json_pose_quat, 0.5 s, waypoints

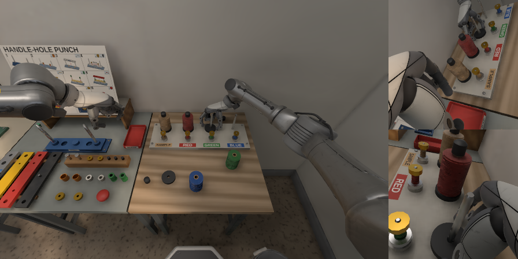R 705 -82 32, -32 12 -94, 35 94 0, 39, tips 13 13 130, 16 90 131, 7 47 73, -11 45 64. L 548 301 223, 0 0 -100, -70 71 0, 24, tips 15 -23 122, 17 -79 124, 7 -47 80, -11 -43 71. Base. Head 0 48. Camera 134 2 648, 67 0 -75, 0 -100 0
{"right": {"position": [0.705, -0.082, 0.032], "rotation": [0.172, -0.174, -0.969, -0.030], "gripper": 0.039, "thumb": [0.013, 0.013, 0.130], "index": [0.016, 0.090, 0.131], "middle": [0.007, 0.047, 0.073], "ring": [-0.011, 0.045, 0.064]}, "left": {"position": [0.548, 0.301, 0.223], "rotation": [0.001, 0.379, -0.926, 0.002], "gripper": 0.024, "thumb": [0.015, -0.023, 0.122], "index": [0.017, -0.079, 0.124], "middle": [0.007, -0.047, 0.080], "ring": [-0.011, -0.043, 0.071]}, "base": [0.000, 0.000, 0.000], "head": [-0.002, 0.837]}

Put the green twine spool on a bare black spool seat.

{"right": {"position": [0.698, -0.084, 0.114], "rotation": [0.167, -0.174, -0.970, -0.030], "gripper": 0.042, "thumb": [0.012, 0.011, 0.130], "index": [0.016, 0.091, 0.131], "middle": [0.007, 0.047, 0.080], "ring": [-0.011, 0.044, 0.071]}, "left": {"rotation": [0.001, 0.378, -0.926, 0.002]}}
